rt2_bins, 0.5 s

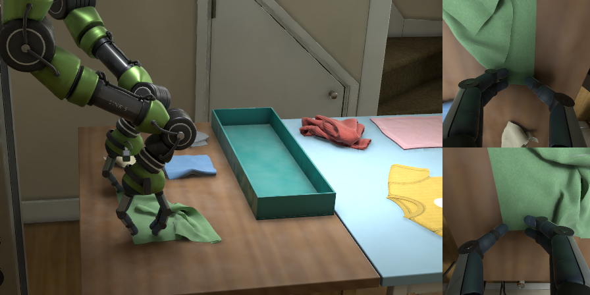R 229 -225 30, 0 0 -100, 99 12 1, 27, tips 0 -22 146, 12 21 147, -12 21 147. L 208 2 19, 6 0 -100, -99 9 -6, 26, tips 0 22 145, 12 -21 147, -12 -21 147. Base. Camera 127 -1543 788, 18 90 -39, 98 -18 4

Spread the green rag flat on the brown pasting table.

0 127 128 118 128 128 128 200 128 128 128 128 128 128 128 128 128 127 128 126 128 139 128 198 128 128 128 128 128 128 128 128 128 128 128 128
